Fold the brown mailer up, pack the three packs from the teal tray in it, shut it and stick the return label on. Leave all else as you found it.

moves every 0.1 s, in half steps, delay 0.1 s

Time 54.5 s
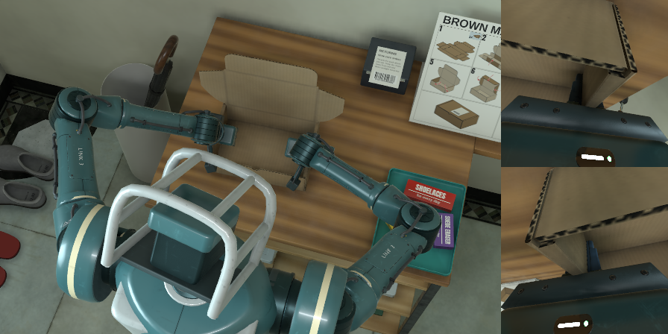C563 R528896466512589545404500526010e574836390 L468897481510589544403499524009e399810446

R500500500
hold
hold
hold
R499502503502502499511 L506504499503502496511
hold
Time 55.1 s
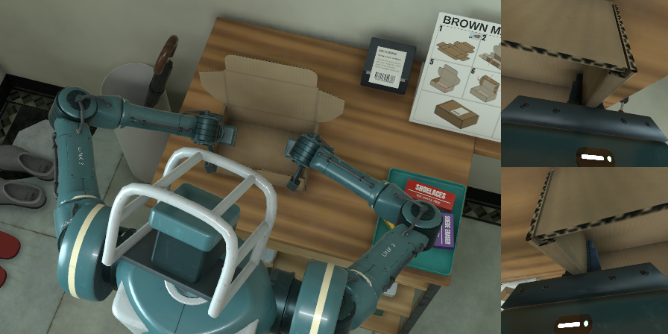C563 R528896465512589545404500527009e574835391 L468896481510589544403499524009e398810446

hold
hold
hold
hold
R497454481487502502505 L499478494495502503503
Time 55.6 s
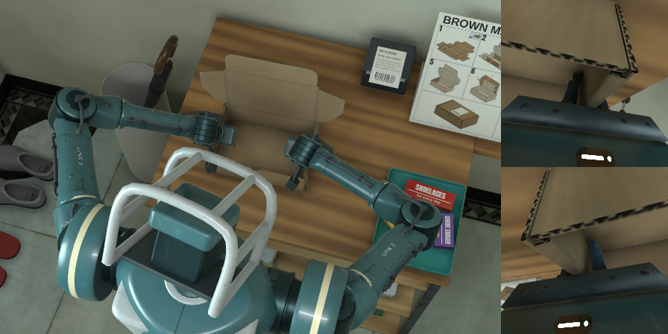C563 R528895466513588545404500527020e574835391 L469896481512589545403500525020e398810446

R497406462474500506508 L496450487489502505506
R510390453468490507500 L495434485487502504500
R533410450463480507505 L493436481482502504500
R565448456472462503500e548456461 L491438482479502506500
R590484462485448501506 L487440482476502505500
